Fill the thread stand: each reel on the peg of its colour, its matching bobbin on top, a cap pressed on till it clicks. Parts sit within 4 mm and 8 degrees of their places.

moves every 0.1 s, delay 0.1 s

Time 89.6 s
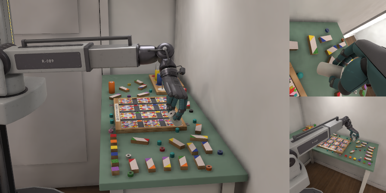C520 R526615529475596485551500414025t514528621i524567622m506568622r492528564l483531556e497568559

R500502501491500515500
R499501501492500515500
R499502501492500515500
R500502501492500515500
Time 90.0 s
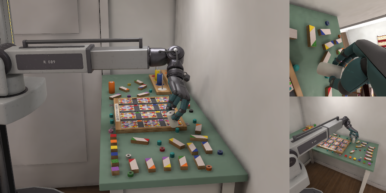C520 R525616529457586474551500414025t514528621i524567622m506568622r492528564l483531556e504571564

R500502501491500514500
R499502500491500514500
R499503501492500515500
R499503501492500515500
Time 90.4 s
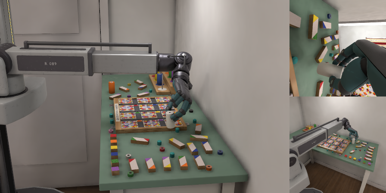C520 R524616529439570464551500414025t514528621i524567622m506568622r492528564l483531556e512577569

R499506500493500511500
R499512499497500505500
R500516499
R500517499
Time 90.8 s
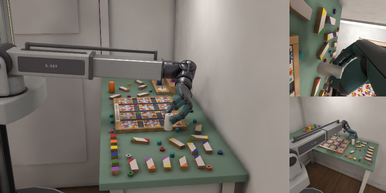C520 R523619529431559459551500414025t514528621i524567622m506568622r492528564l483531556e517585572

R501513499t502515496i499492499m500491497
R501506499
hold
hold
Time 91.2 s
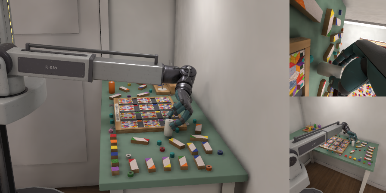C520 R523624529431559459551500414025t515528621i524567623m506568622r492528564l483531556e517590572

hold
R500504500
R500507500
R500506499
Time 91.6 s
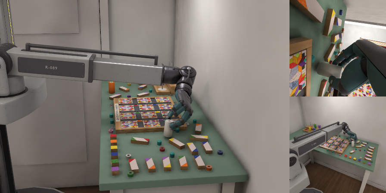C520 R523626529431559459551500414025t515527621i524567623m506568622r492528564l483531556e517591572

R500502499
hold
hold
Rt501512497i499494499m500494498
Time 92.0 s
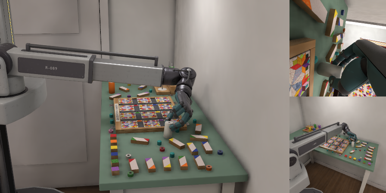C520 R523626529431559459551500414025t515527621i524567623m506568622r492528564l483531556e517592572

Rt500504499i500498499m500498499r500500499
Rt500499500i500501500m500501500r500500499l499500500
Rr499500500l499500500
Rt500499500i500501500m500501500r499500500l501500500
Ri500501500m500501500r501500500l501500500
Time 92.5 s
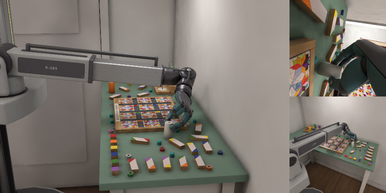C520 R523626529431559459551500414028t515526622i524568623m506569623r492528564l482531556e517592572

Rt500497500i500503500m500503500r501500500
Rt500494500i500507500m500506500r500500503l500500502
Rt500492500i500509500m500508500r499499505l500500509
Rm500506500r499502509l500500507
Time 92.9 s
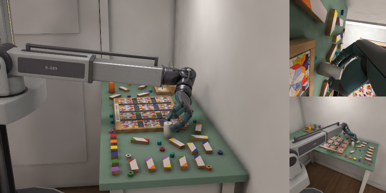C520 R523626529431559459551500414036t515522622i524573623m506573623r492528566l483531557e517592572

Rl499501510
Ri500501500r500501504
Rr500501503
Rr500501503
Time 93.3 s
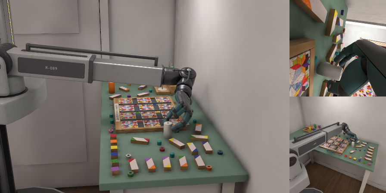C520 R523626529431559459551500414046t514517622i524578623m506578623r492530574l482531566e517592572

Rl500501502
Rl500501502
Rl500501503
R501498500r500500501
R504490502
R508481504
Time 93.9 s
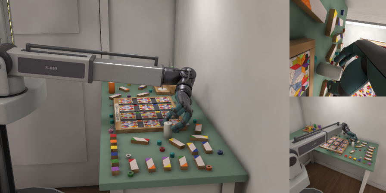C520 R524625530431559459551500414046t514517622i524578623m506578623r492531578l482532570e518590572

R510476505
R509477504
R504486501504500494500
R498494498508500488500
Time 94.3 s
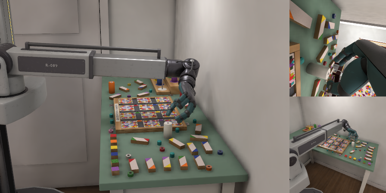C520 R527616532431559459551500414046t514517622i524578623m506578623r492531578l482532571e521583574

R494497496509499485500
R494497496509499485500
R495498495509500485500
R495498495509500485500
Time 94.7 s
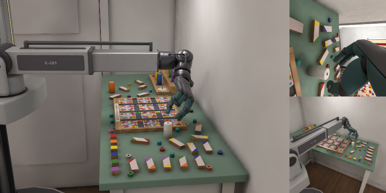C520 R526615531447579468552500415046t515517622i524578623m506578623r492531578l482532571e509573568

R495498496509499485500
R494498496509499485500
R494499496509500485500
R495499496509500485500
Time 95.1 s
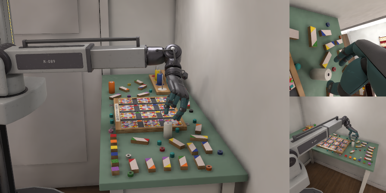C520 R524615530467592480553500415046t515517622i524578623m506578623r492531578l482532571e496568562

R495499495509499485500
R494499495509499485500
R494499495509500486500
R495500496509500486500
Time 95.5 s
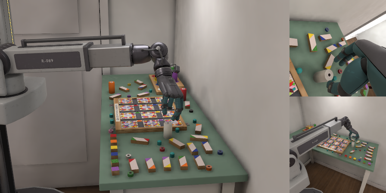C520 R522615528490599493553500415046t515517622i524578623m506578623r492531578l482532571e484567555

R497500497506500491500
hold
hold
hold
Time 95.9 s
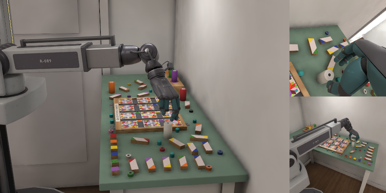C520 R522614528500600500553500415046t515517622i524578623m506578623r492531578l482532571e479567552

R499508500t500501500i500498500m500499500
R498516500t501502500r500500499
R498519500t501508499i500496500m500496500r500500497l501500498
R499518499t500501500i500499500m500499500r500500499l501500500
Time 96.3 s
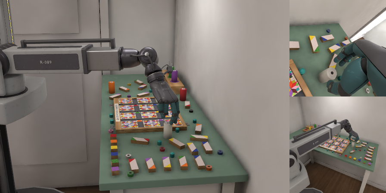C520 R521620528500600500553500415042t515519622i524576623m506577623r492531578l482532570e478571553

R500514499t500505500i500496500m500497500r500500499l501500500
R500510499t500497501i500501500m500501500r500500501l500500501
R500505500l500500501
hold
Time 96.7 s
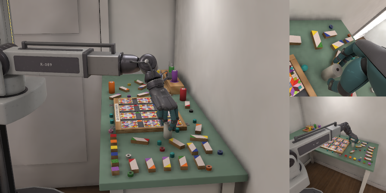C520 R521625528500600500553500415040t515520622i524575623m506576623r492531578l482532570e478575553

Rt500499500
R501501499
hold
hold
Rt500504500i500496500m500497500
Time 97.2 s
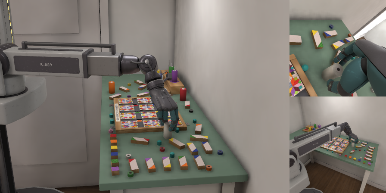C520 R521625528500600500553500415042t515519622i524576623m506576623r492531578l482532570e478575553

Rt500505500i500493500m500494500
Rt500505500i500492500m500490500
Rt500505500m500496500
Rt500504500i500495500m500496500
Rt500504500i500497500m500497500
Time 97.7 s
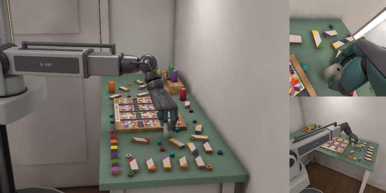C520 R521625528500600500553500415028t515525622i524568623m506568623r492531578l482532570e478575553

Rt500502499i500498500m500499500
Rt501508498i499496499m500497499r500499497l501500498
Rt501513496i499494499m500495498r500499496l502499496
hold
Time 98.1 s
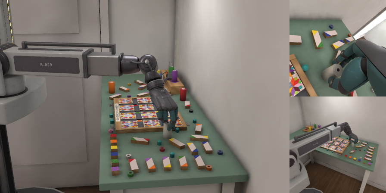C520 R521625528500600500553500415026t515526622i524567623m506567623r492531578l482532570e478575553

Rt501513496i499492498m500493498r500499496l502499496
Rt501513496i499491498r500499496l501499496
Rt501514496r500499496l501499496
Rm500493498r500499496l501499496
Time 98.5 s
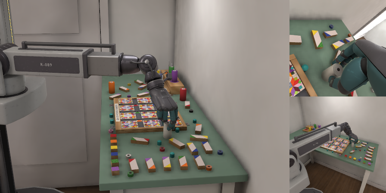C520 R521625528500600500553500415024t515528622i524566623m506566623r492530573l483531564e478575553

Rr500499496l501500496
R500495500t502515495i498491498m500492497r500499496
R500487500r500499496
R501480508500498500500r500499496l500500498
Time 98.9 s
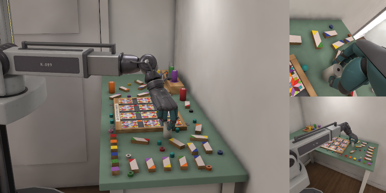C520 R521624528500600500553500415024t515528622i524566623m506566623r492529569l484530560e478575553

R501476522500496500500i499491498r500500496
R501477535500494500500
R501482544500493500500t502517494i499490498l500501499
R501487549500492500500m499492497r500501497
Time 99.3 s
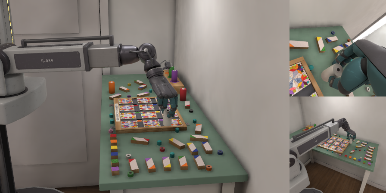C520 R521613540500600500559500419023t515528622i524566623m506566622r492528566l483530557e476565564

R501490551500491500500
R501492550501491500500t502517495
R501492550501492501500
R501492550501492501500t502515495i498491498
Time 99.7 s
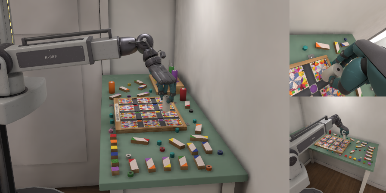C520 R521609563500600499569499428023t515528622i524566623m506566622r492529564l483531556e474562580

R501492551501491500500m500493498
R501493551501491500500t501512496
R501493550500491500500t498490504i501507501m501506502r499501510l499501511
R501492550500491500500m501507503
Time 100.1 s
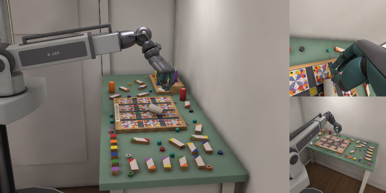C520 R521605586500600499578500437001t517542617i522557621m506559620r492529564l483531556e473559597

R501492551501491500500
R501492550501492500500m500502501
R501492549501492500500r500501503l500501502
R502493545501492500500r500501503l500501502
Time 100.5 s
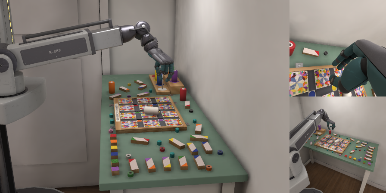C520 R521602609500600499585499448020t515530622i524565622m506566623r492530574l482532567e473556614

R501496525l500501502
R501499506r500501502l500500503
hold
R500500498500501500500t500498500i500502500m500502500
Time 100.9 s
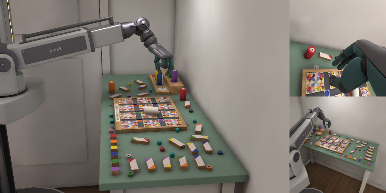C520 R522600619500600499588499453021t515530622i524565622m506565623r492531578l482532569e473555618

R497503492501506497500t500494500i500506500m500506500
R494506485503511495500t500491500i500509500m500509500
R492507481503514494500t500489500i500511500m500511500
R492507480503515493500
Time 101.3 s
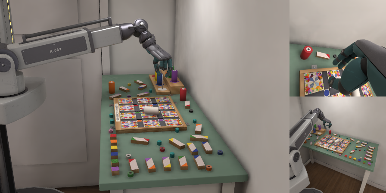C520 R520602615505600502582497443034t515523622i524572623m506572623r492532578l481532570e469558616

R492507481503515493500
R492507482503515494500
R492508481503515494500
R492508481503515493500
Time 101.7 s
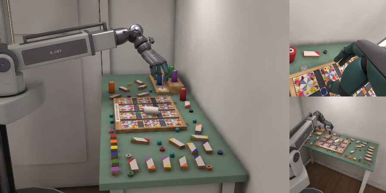C520 R517605608515599504568492427046t515517622i524578623m506578623r492532578l481532570e465561613

R492507481503515493500
R492507481502515494500
R493508481502515494500
R493508482503515494500
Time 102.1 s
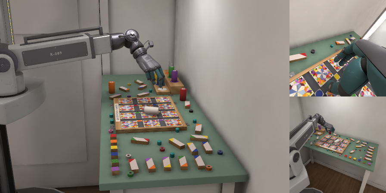C520 R513608600526596504549490413046t515517622i524578623m506578623r492532578l481532570e461566610

R492507482503514494500
R492508482503515494500
R492508482503515494500
R493507482503514494500
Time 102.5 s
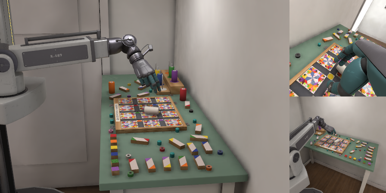C520 R510611592536593501527491404046t515517622i524578623m506578623r492532578l481532570e458570607

R493507482503515494500
R492508482503515493500
R492508482503515493500
R492508482503515494500
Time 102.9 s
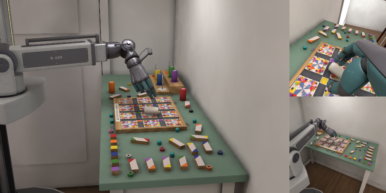C520 R506615583547588496501495400046t515517622i524578623m506578623r492532578l481532570e456575604

R493508482503515494500
R494507483502514494500
R496505488501509497500
R499502495501503499500
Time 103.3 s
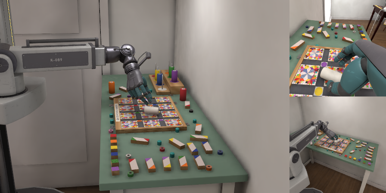C520 R503618576553584488479499402046t515517622i524578623m506578623r492532578l481532570e456578601

hold
hold
R501506501
R501513501
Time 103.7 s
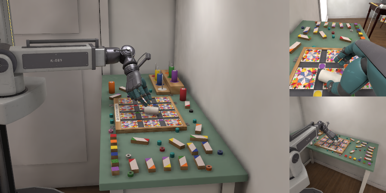C520 R503619575553584488478500402046t515517622i524578623m506578623r492532578l481532570e456579601

R501517500
R500517499
R500514499
R500509499
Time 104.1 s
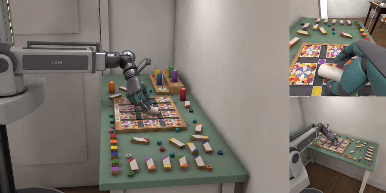C520 R503626576553584488478500402046t515517622i524578623m506578623r492532578l481532570e456585601

R500505499
hold
R501500499
hold
Rt500503500i500499500m500498500
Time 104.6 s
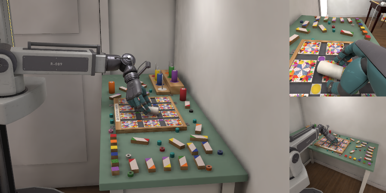C520 R503628576553584488478500402046t515517622i524578623m506578623r492532578l481532570e456586601

Rt500506500i500495500m500495500
Rt500510500i500492500m500491500
Rt500504500i500490500m500495500
Rt500503500i500497500m500495500
Rt500503500i500498500m500495500
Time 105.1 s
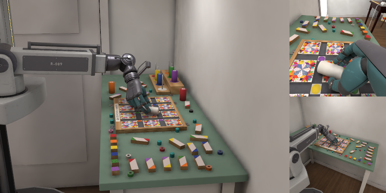C520 R503628576553584488478500402031t515525622i524571623m506571623r492532578l481532570e456586601

Ri500497500m500496500
Rt500503500i500498500
Rt500499500i500498501m500500499
Rt501505499i500501500m500496499r500499499l501500500
